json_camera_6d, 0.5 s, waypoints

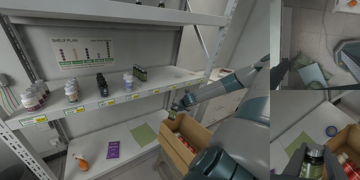R 333 160 836, -4 41 91, 90 42 -15, 42. L -711 46 -90, 0 89 46, 76 -30 57, 128. Base. Head -40 28. Camera 1105, 0 -89 -46
{"right": {"position": [0.333, 0.160, 0.836], "rotation": [0.443, -0.810, 0.384, 0.896, 0.418, -0.151], "gripper": 0.042}, "left": {"position": [-0.711, 0.046, -0.090], "rotation": [-0.645, -0.354, 0.678, 0.765, -0.298, 0.571], "gripper": 0.128}, "base": [0.000, 0.000, 0.000], "head": [-0.700, 0.480]}

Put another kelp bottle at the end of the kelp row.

{"right": {"position": [0.270, 0.012, 0.766], "rotation": [0.154, -0.965, 0.214, 0.852, 0.239, 0.466], "gripper": 0.032}, "left": {"position": [-0.711, 0.046, -0.090], "rotation": [-0.645, -0.355, 0.677, 0.765, -0.299, 0.571], "gripper": 0.128}, "base": [0.000, 0.000, 0.000], "head": [-0.699, 0.480]}
